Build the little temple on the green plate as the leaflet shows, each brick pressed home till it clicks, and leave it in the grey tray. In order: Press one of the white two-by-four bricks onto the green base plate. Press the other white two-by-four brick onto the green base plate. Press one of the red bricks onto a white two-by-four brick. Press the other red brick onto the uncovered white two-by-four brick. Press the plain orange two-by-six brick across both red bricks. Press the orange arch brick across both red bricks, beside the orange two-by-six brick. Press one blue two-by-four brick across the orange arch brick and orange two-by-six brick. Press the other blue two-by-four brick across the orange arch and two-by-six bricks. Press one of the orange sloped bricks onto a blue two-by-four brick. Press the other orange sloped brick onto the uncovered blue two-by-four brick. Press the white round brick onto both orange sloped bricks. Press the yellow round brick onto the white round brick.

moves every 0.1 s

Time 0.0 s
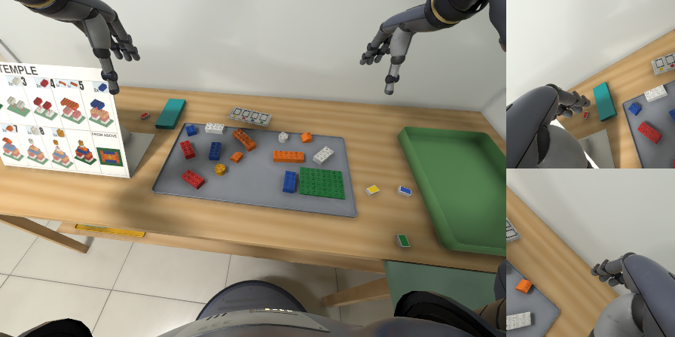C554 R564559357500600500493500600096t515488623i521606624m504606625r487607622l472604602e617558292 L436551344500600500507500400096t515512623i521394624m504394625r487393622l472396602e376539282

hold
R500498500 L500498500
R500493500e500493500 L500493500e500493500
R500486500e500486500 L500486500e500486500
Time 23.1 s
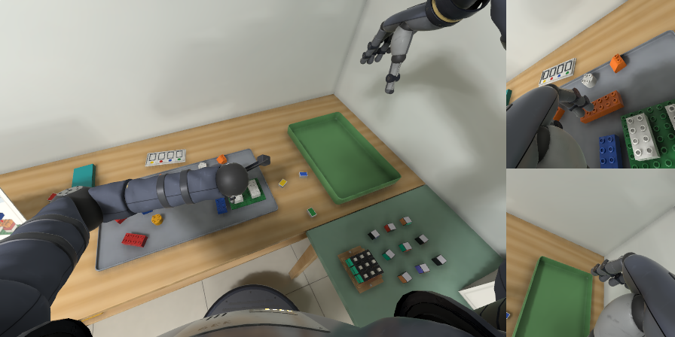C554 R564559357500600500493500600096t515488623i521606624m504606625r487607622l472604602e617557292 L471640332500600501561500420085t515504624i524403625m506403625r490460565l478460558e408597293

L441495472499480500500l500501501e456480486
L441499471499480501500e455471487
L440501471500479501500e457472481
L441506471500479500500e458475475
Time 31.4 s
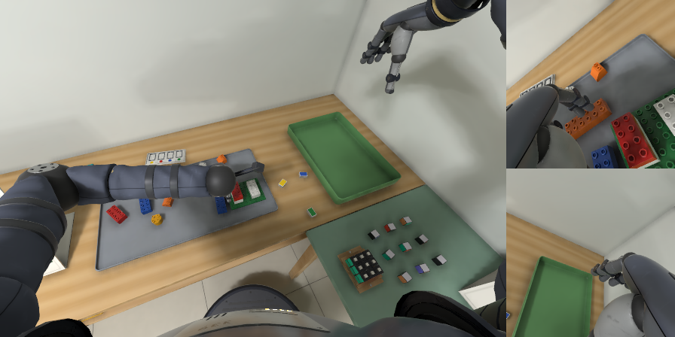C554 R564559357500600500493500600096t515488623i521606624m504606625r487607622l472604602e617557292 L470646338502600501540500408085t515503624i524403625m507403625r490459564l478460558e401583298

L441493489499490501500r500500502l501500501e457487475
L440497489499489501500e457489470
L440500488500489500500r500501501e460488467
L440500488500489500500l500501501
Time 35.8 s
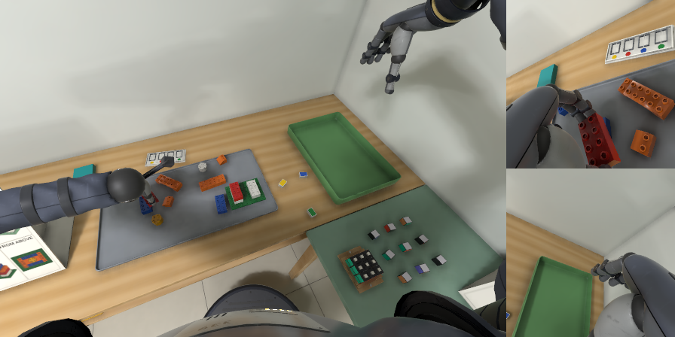C554 R564559357500600500493500600096t515488623i521606624m504606625r487607622l472604602e617557292 L418641329500600500569500427058t514489624i523417625m506416625r490459557l478459552e369570270

L563494514500510500500
L563498514500510500500r499498499e537514543
L564501513500510499500e542511542
L564501513500510499500e544510538
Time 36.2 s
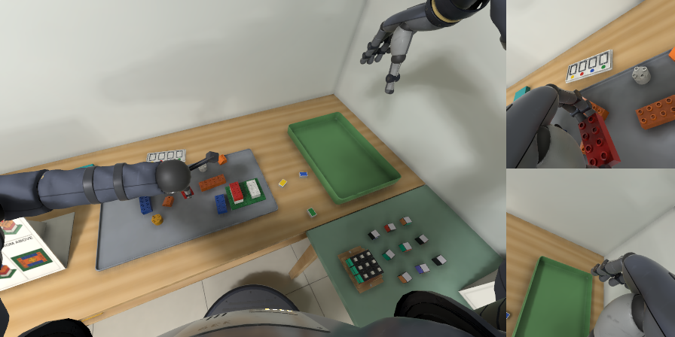C554 R564559357500600500493500600096t515488623i521606624m504606625r487607622l472604602e617557292 L446640335500600500557500418058t514489624i523417625m506416625r490457556l478458551e385576288

L563504513500510500500e547512533
L563506513500510500500e549512529
L563509513500510499500e551511525
L562511513501509499500e551510520
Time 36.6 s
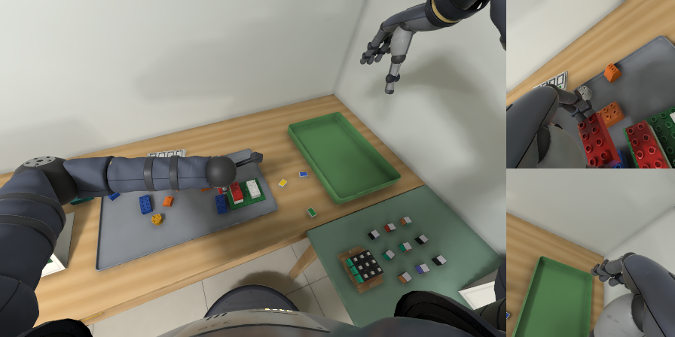C554 R564559357500600500493500600096t515488623i521606624m504606625r487607622l472604602e617557292 L474642341500600499544499410058t514489624i523417625m506416625r490457556l478458551e407581302

L556511512501508500500e548509515
L548510510500508500500e541507510
L533507507500506500500e529504506
L520504504501503499500
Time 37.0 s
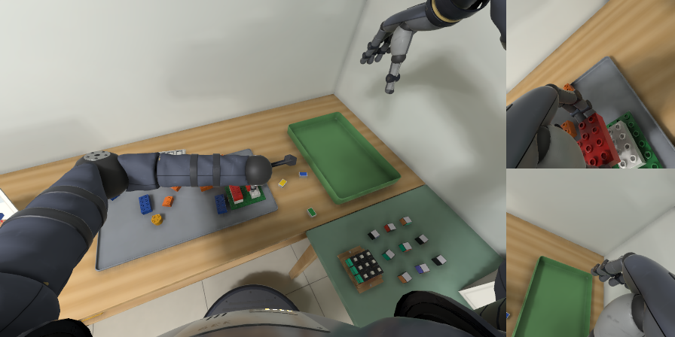C554 R564559357500600500493500600096t515488623i521606624m504606625r487607622l472604602e617557292 L494647345499600499534500406058t514489624i523417625m506416625r490457556l478458551e425584307

L508502501501501499500
hold
hold
hold
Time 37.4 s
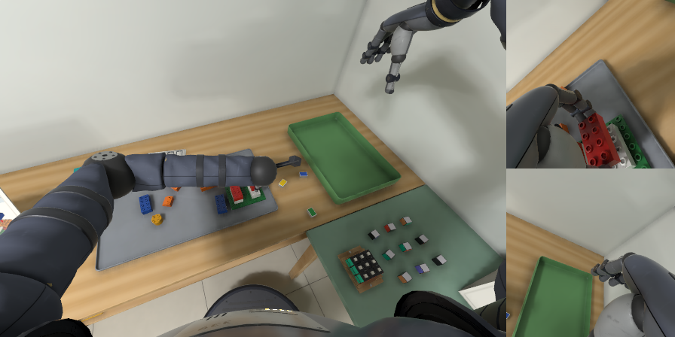C554 R564559357500600500493500600096t515488623i521606624m504606625r487607622l472604602e617557292 L497647346500600500533500406058t514489624i523417625m506416625r490457556l478458551e427584307

L501506500
L501513499500499499500
L500514499
L500511499
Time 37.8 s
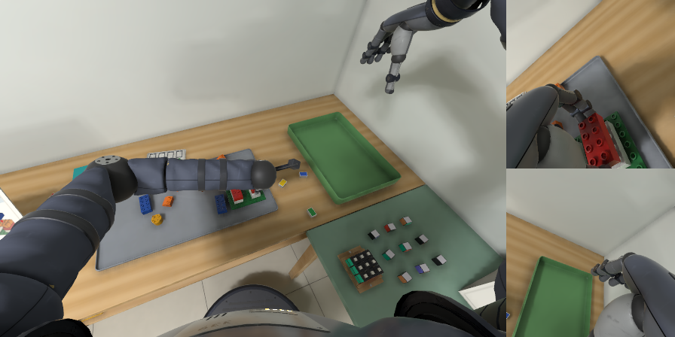C554 R564559357500600500493500600096t515488623i521606624m504606625r487607622l472604602e617557292 L497651346501600500534500406058t514489624i523417625m506416625r490457556l478458551e427587306

L500508499
L500505500
hold
hold
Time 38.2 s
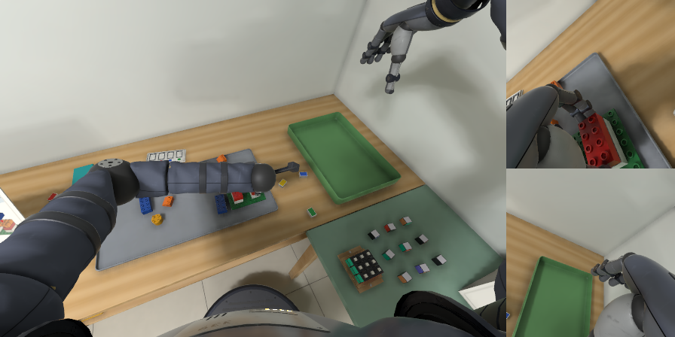C554 R564559357500600500493500600096t515488623i521606624m504606625r487607622l472604602e617557292 L497654346501600500534500406058t514490624i523417625m506417625r490457556l478458551e428588305

hold
L500503500t503469494i499515498m500515497
L500506500t503468494i499516498
L500509500
L500513500
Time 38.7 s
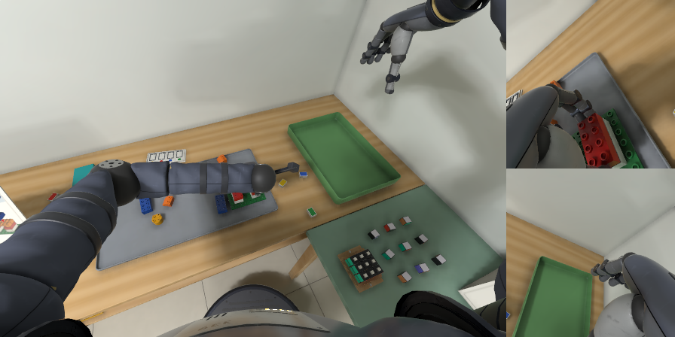C554 R564558357500600500493500600096t515488623i521606624m504606625r487607622l472604602e617557293 L497655346501600501534500406058t514490624i523417625m507417625r490457556l478458551e428589306

L500516500499500500500
L500517500e503504498
hold
L499514499
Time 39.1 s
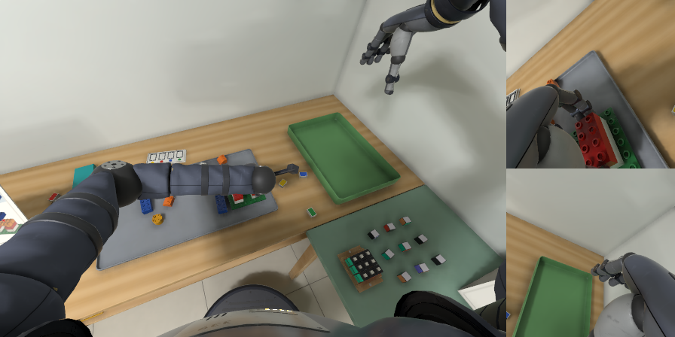C554 R564559357500600501493500600096t515488623i521606624m504606625r487607622l472604602e617557293 L497657347501600501534500406057t513490624i523418625m507417624r490457556l478458551e429589306

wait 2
L499509499t502483499i500508500m500507500
L499506499t499500500i500501500m500501500
L499504499t500502500i500499500m500499500
L500501499t500502500i500498500m500498500
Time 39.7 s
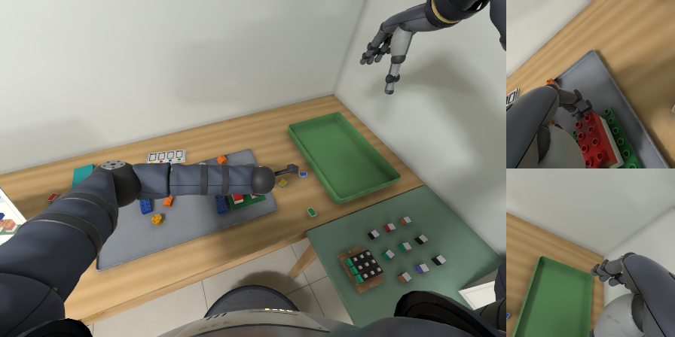C554 R564559357500600500493500600096t515488623i521606624m504606625r487607622l472604602e617557292 L497657346501600500534500406061t513492624i523416625m507416625r490457556l478458551e428589305

L500497499t500503500i500497500m500497500
L500495499t500507500i500492500m500492500r500501502l500501501
L499490500t501510500i500488500m500488500r501504503l501503503
L499486500i500492500m500492500r500501505l501502505
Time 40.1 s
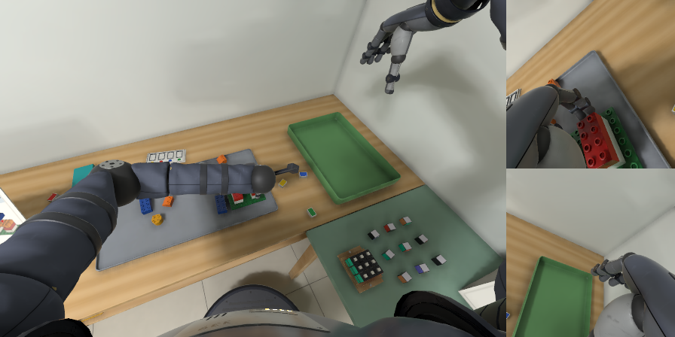C554 R564559357500600500493500600096t515488623i521606624m504606625r487607622l472604602e617557292 L497655346501600500534500406077t514499624i524407625m507407625r490459558l478460552e428588305

L500484500t501504500r500501504
L500481500r500499505
L500470500l500500502e497484507
L500459500m499500501r500500502e496478509
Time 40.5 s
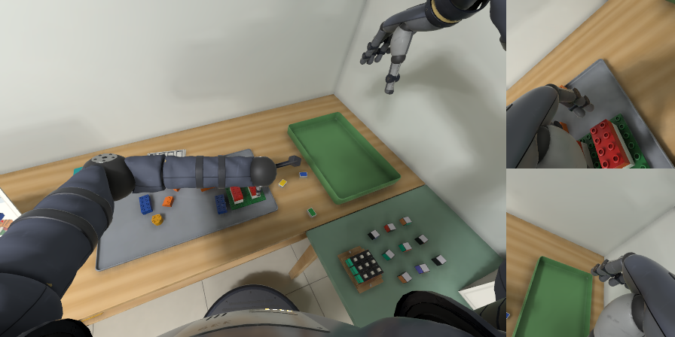C554 R564559357500600500493500600096t515488623i521606624m504606625r487607622l472604602e617557292 L497645345501600500534499406084t515503624i524404625m507404625r490459563l478461556e426584307

L500453501t500499500r500500502l500500502e497476509
L500452500
L500453500r500500502l501500502
L500457500r500501501
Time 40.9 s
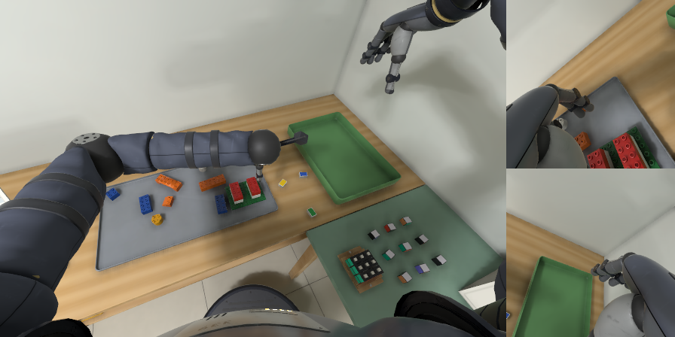C554 R564559357500600500493500600096t515488623i521606624m504606625r487607622l472604602e617557292 L497624346501600500534500406083t515502624i524404625m506404626r490459565l478461559e425574310

L500469500
L500483500
L500493500
hold
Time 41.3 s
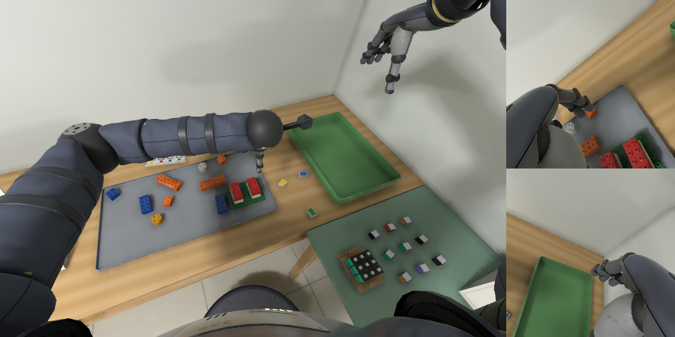C554 R564559357500600500493500600096t515488623i521606624m504606625r487607622l472604602e617557292 L497615346501600500534499406083t515502624i524404625m506404626r490460566l479461559e425570311

hold
hold
L496500501
L485501503
L470501505500501500500
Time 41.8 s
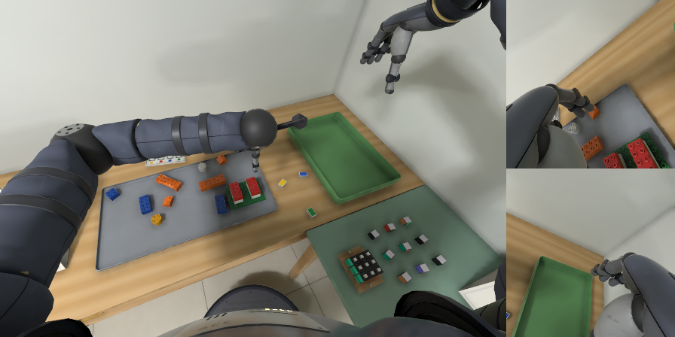C554 R564559357500600500493500600096t515488623i521606624m504606625r487607622l472604602e617557292 L493615346501600500534499406083t515502624i524404625m506404626r490460566l479461559e422570311

L458501506
L452500505500501500500
L452500502
L459499500500501501500
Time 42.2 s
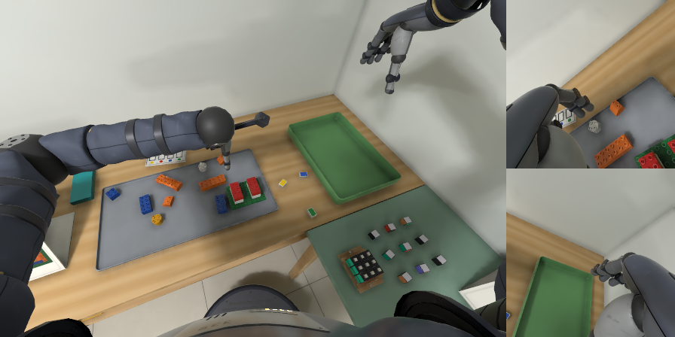C554 R564559357500600500493500600096t515488623i521606624m504606625r487607622l472604602e617557292 L473615348501600500532500405083t515502624i524404625m506404626r490460566l479461559e404570304

L471499499
L484499500
hold
L500500500
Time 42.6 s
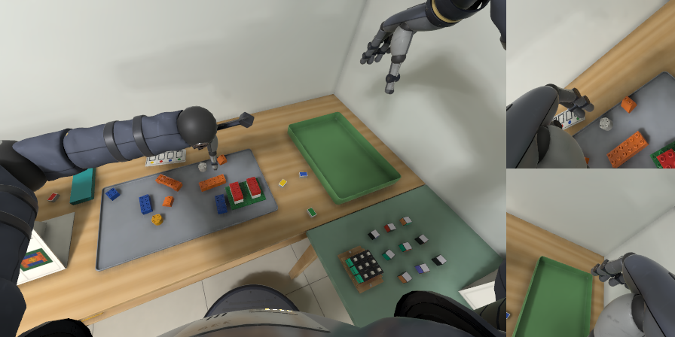C554 R564559357500600500493500600096t515488623i521606624m504606625r487607622l472604602e617557292 L467615348500600500532500405083t515502624i524404625m506404626r490460566l479461559e397570300

hold
hold
L498504501t500493500i500507500m500506500
L496510502500499500500t500488500i500513500m500511500
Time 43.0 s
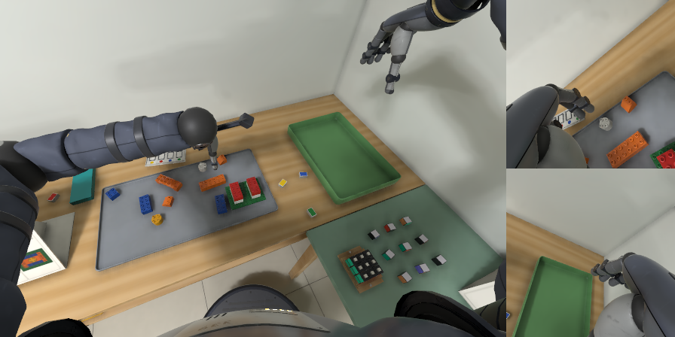C554 R564559357500600500493500600096t515488623i521606624m504606625r487607622l472604602e617557292 L466616348500600500532500405075t515498624i523409625m506408626r490460566l479461559e397570300

L492522505500497500500t500488500i500512500m500511500
L489534507500496500500t500498500i500501500m500501499
L487546508501495500500t501488500i500505500m500506499r500500498l500500499
L487554509501495500500t501500500i500501500m500501500r499500500l500500501e501522492
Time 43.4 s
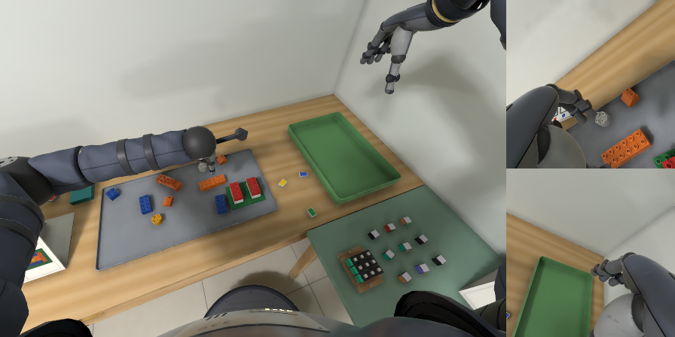C554 R564559357500600500493500600096t515488623i521606624m504606625r487607622l472604602e617557292 L461633351500600500538500408055t515487625i524418625m506416625r490460565l479461559e396577297

L489553507500496500500t501490500i500507500m500507500r500500499l500500499e503519494
L493544504t500501500i500501500m501502500r500500501l500500501
L497531502501499500500t500493499i500503500m500503500r501500500l500500499
L499519500t499503500i500499500m500499500r500500501l500500501
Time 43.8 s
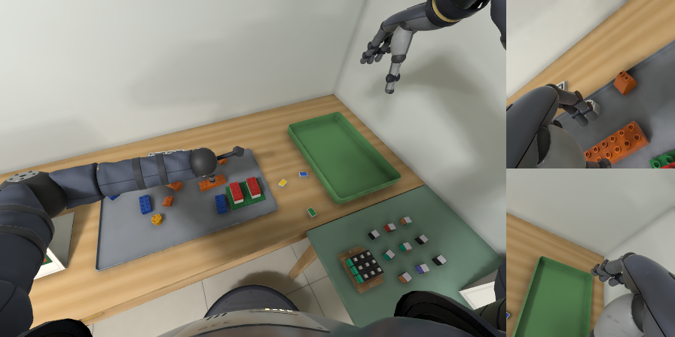C554 R564559357500600500493500600096t515488623i521606624m504606625r487607622l472604602e617557292 L459650353500600500541500409047t516483624i523421625m506420625r490460566l478461559e398584295

L500508500
L499502500m500499500
hold
hold
L501510499499499500500t500495500i500504500m500504500
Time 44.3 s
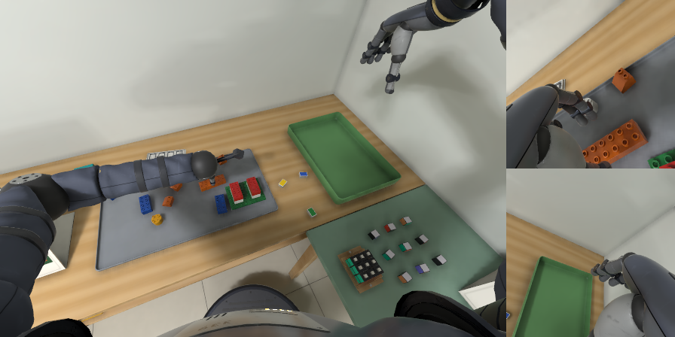C554 R564559357500600500493500600096t515488623i521606624m504606625r487607622l472604602e617557292 L459651353500600501541501409052t515487625i524420625m506419625r490460566l478461560e398585294

L501520499i500505500m500505500
L501521500t500495500i500505500m500505500
L501516500t500495500i500505500m500505500
L500511500t500495500i500505500m500505500e503502500
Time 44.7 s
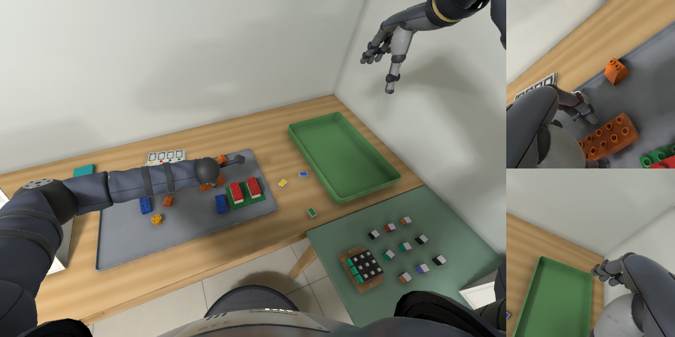C554 R564559357500600500493500600096t515488623i521606624m504606625r487607622l472604602e617557292 L459659353500600500542500409040t515481625i524426625m506425625r490460566l478461560e400589293

L500506500t500496500i500505500m500505500
Lt500495500i500505500m500505500
Lt500495500i500505500m500504500
Lt500495500i500505500m500505500
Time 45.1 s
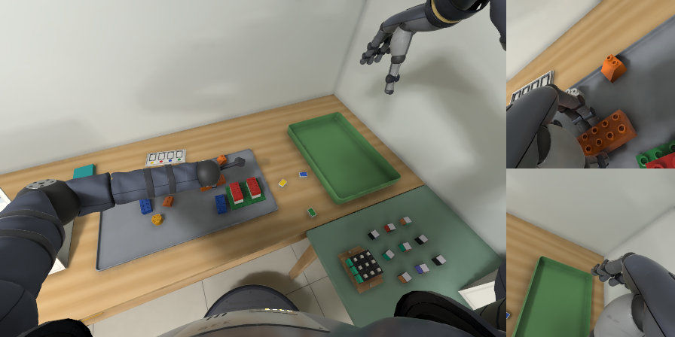C554 R564559357500600500493500600096t515488623i521606624m504606625r487607622l472604602e617557292 L459661353500600500542500409030t515476625i524432626m506431625r490460566l478461560e401590294

Lt500500499i500500499m500502500
L500500499t501489497i499505498m500503498r500500499l501500499
Lt502479494i499509498m500507497r500500497l501500497
Lt502472491i499513497m500511496
